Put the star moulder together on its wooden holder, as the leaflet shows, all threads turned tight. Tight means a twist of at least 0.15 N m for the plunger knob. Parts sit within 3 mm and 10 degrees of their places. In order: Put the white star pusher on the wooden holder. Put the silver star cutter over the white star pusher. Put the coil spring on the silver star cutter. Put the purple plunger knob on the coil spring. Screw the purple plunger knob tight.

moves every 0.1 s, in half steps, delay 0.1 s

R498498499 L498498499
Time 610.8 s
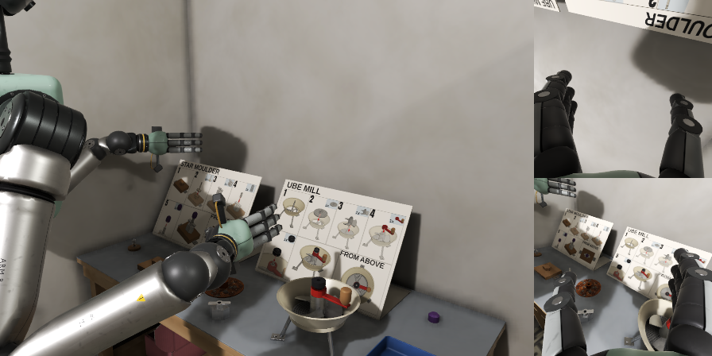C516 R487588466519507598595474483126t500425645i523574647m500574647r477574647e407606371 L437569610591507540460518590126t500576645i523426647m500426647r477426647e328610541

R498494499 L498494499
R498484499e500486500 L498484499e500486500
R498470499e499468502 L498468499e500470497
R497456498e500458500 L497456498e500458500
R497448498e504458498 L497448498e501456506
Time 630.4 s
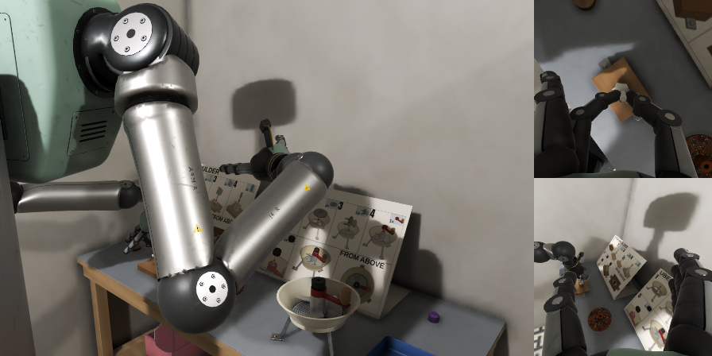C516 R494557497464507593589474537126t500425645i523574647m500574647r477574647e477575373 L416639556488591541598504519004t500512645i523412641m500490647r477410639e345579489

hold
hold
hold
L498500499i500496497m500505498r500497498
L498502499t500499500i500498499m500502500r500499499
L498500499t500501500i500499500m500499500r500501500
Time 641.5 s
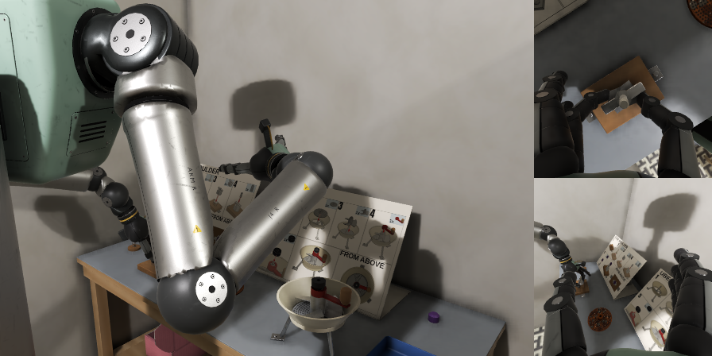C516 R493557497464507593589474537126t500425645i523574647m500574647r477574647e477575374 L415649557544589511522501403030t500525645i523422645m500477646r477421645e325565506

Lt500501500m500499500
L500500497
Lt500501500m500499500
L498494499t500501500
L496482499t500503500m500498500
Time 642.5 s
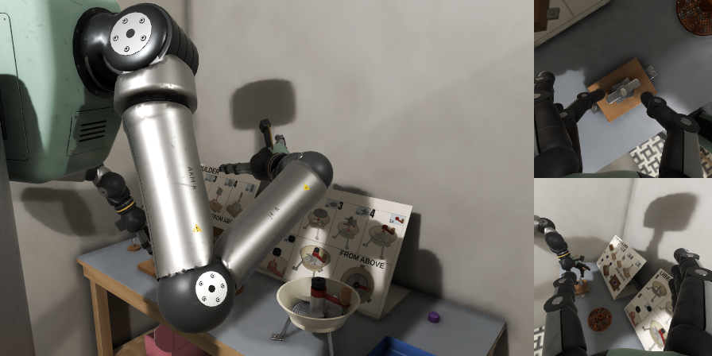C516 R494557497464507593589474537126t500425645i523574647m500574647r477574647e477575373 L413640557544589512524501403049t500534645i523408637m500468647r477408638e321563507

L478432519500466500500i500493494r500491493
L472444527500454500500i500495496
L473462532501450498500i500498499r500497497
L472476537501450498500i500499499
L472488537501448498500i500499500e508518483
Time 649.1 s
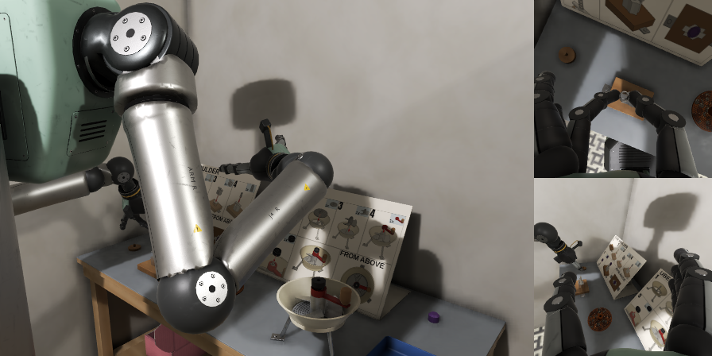C516 R494557497464507593589474537126t500425645i523574647m500574647r477574647e477575374 L412625560520586546591500459009t500516645i523410639m500489647r477408638e334584473

L504514491498508499500
hold
L498500499
hold
L498500499
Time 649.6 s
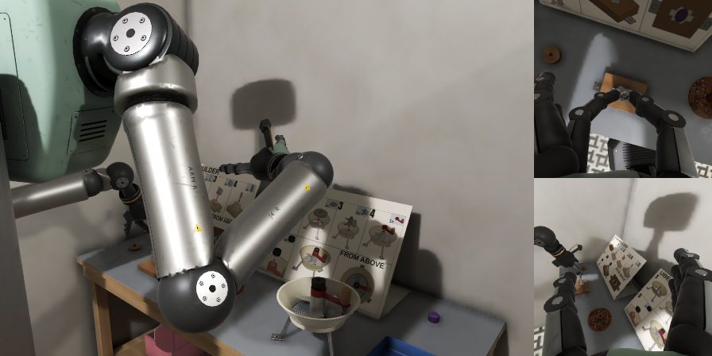C516 R494557497464507593589474537126t500425645i523574647m500574647r477574647e477575374 L415628557524587544588499453009t500516645i523411639m500489647r477408638e335584471

L502508497503500502500
L502520497506500505500
L498530499506500505500
L496534499e486492519
L498532499500500500500e493496512
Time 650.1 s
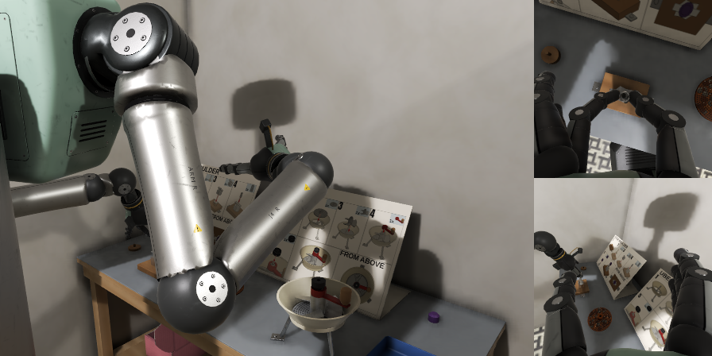C516 R494557497464507593589474537126t500425645i523574647m500574647r477574647e477575374 L415633557521586547588504453009t500516645i523411639m500489647r477408638e330582476

L500530497
L500524497
L498518499
L498510499
L498502499
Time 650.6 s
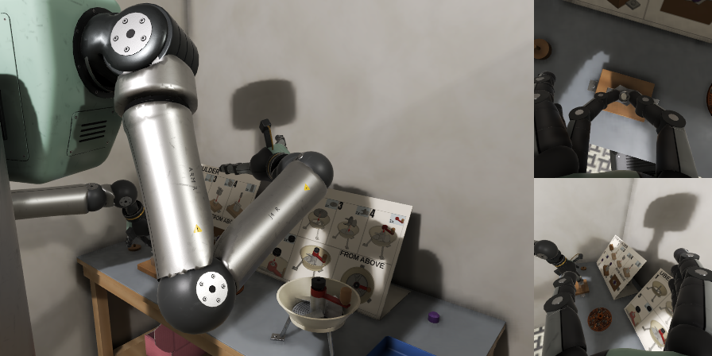C516 R494557497464507593589474537126t500425645i523574647m500574647r477574647e477575374 L415640557521586547588504453009t500516645i523411639m500489647r477408638e330582477

hold
hold
hold
Ri500505498r500505498
Ri500514493r500514493
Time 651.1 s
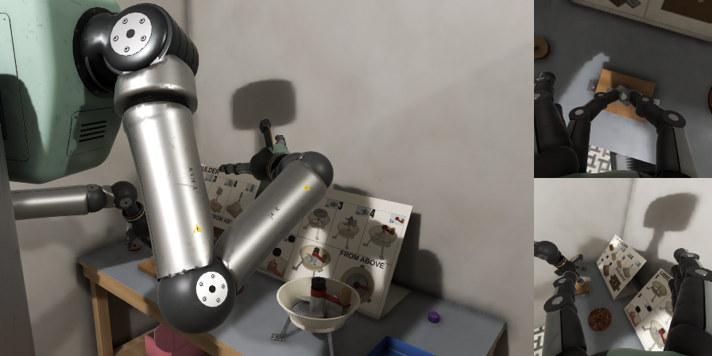C516 R494557497464507593589474537126t500425645i523575646m500574647r477575646e477575374 L415640557521586547588504453009t500516645i523411639m500489647r477408638e330582477

Ri500523487r500523487
hold
Ri500513491r500513491
Ri500508493r500508493
hold
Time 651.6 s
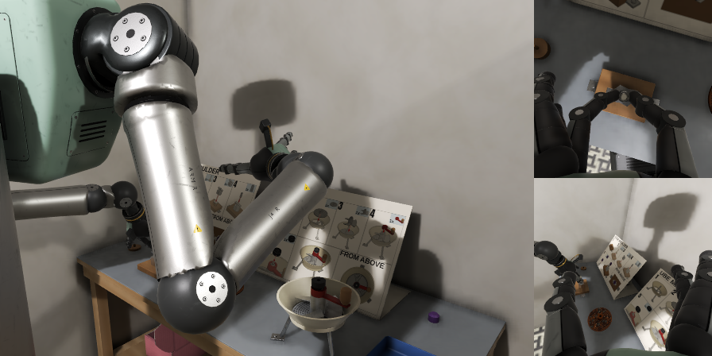C516 R494557497464507593589474537126t500424645i523598633m500574647r477598633e477575374 L415640557521586547588504453009t500516645i523411639m500489647r477408638e330582477

hold
R512500484t500502500m500499500 L498500499t500497499m500505498
R531502468t500505500m500495500 Lt500499500m500502500
R556504455496506499500t500508500i500501500m500492500r500501500 Lt500501500m500499500
R578506449491514498500t500510500m500490500
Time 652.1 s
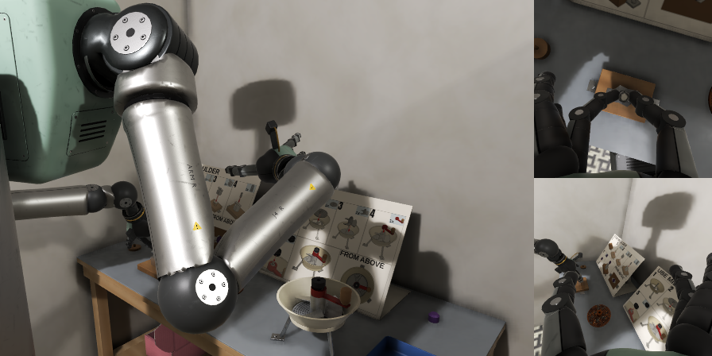C516 R498558493465508593589474536124t500428645i523602629m500570647r477602629e478574371 L415641557522586547588503453010t500516645i523411639m500488648r477408638e330582477

R588508446488524496500t500510500m500490500 L498496499t500501500m500499500
R591512448484530498500t500509500m500490500 L497494498t500501500m500499500
R590512450481532498500t500507499m500490499 L496482495t500503500m500497500
R586514455481532498500t500506499m500489499 L493472492t500507500i500496497m500492500r500497497
R588516456480534500500t500506500m500489500 L492462491i500492494m500492499r500493495
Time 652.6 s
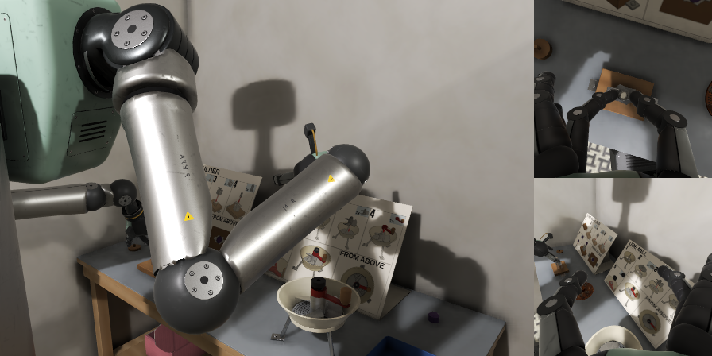C516 R524561479488522597595476517094t500441645i523603629m500554647r477603629e479568363 L415638556521586547588504453016t500519645i523410639m500485647r477408638e330582477

R588518459479536502500t500507500m500489500 L488456489t500504500i500491494r500492493
R585520464480534503500t500508500m500489500 L475446486500496500500t500501500i500492494r500493494
R582522464479534504500t500509500m500489500 L458436486500490500500i500495496
R580524467481534506500t500509500m500489500 L440430487498486499500i500497497r500497498
R577526470481534506500t500509500m500489500 L428428486498484499500i500498498
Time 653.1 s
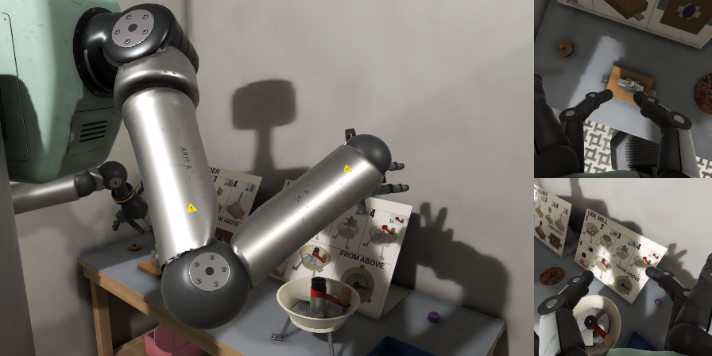C516 R551568468519541589597480488065t500452645i523603629m500535647r477603629e483563359 L406622553519586547591503458027t500524645i523399630m500478647r477398630e327584468

R578528473481534508500t500509500m500495500 L421432488498484499500
R575530476480532510500t500509500m500496500 L419434492498484499500
R574534481482532511500t500509500 L416436492498482499500i500499500
R573538482483534512500t500510500 L414438491500482500500e546508445
R571542486483534512500t500504499m500493499 L416442492500482500500e552506454
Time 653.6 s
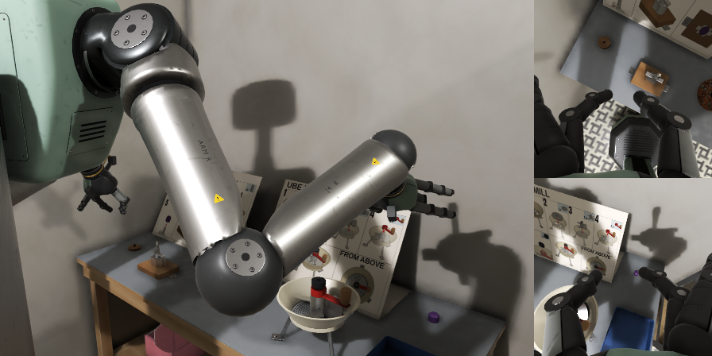C516 R573578462539558572591486462046t500465645i523603629m500529647r477603629e493561362 L385604550513586549596501473028t500524645i523397629m500478647r477398629e336587450

R566544489485534514500t500513497i500497502m500478494r500497502 L420448493498482499500e550502467
R564550495486534515500t500502500i500499500m500501500r500499500 L436460495498484499500e535500484
R561556498486532515500t500502501i500501499r500501499 L457472498500488500500
R558562506487532518500t500499501 L477486500
R553568512488532519500
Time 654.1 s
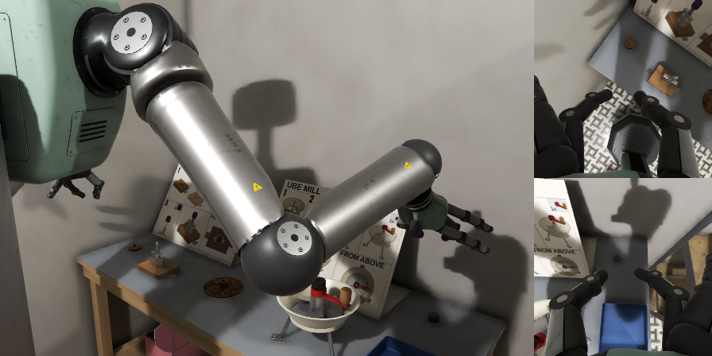C516 R591594461547573549577492437038t500470645i523603629m500526646r477603629e506559372 L371595549508586550599500484028t500524645i523397629m500478647r477398629e345587445

R547576520490532517500
R541586528491532516500e528518576 L498498499
R528592539494528515500e512530587
R517596548495526516500e510528587
R505594554496522512500e508520576
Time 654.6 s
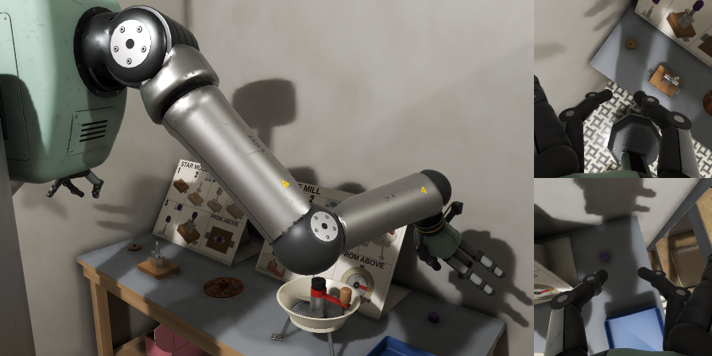C516 R602618469545584530558498418040t500470645i523603629m500528646r477603629e513563392 L371595549508586550599500484028t500524645i523397629m500478647r477398629e344587445

R495592556498518509500e504516571
R487588558500512507500e499514564
R481578556e496512559
R479562544500502500500e494510545
R484540531
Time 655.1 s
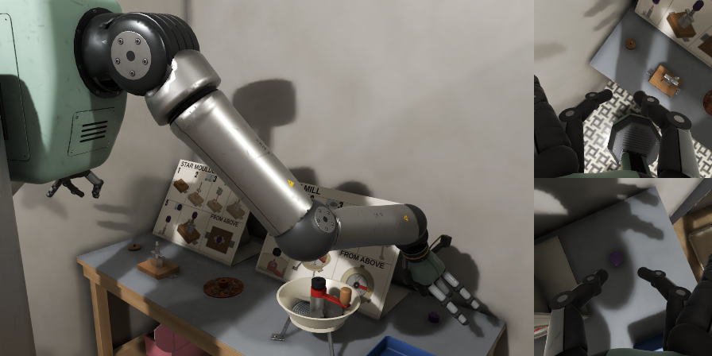C516 R600640482543587524550500413040t500470645i523603629m500528646r477603629e514566407 L371595549508586550599500484028t500524645i523397629m500478647r477398629e344587445

R490520517
hold
hold
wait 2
R496496499
R496494499
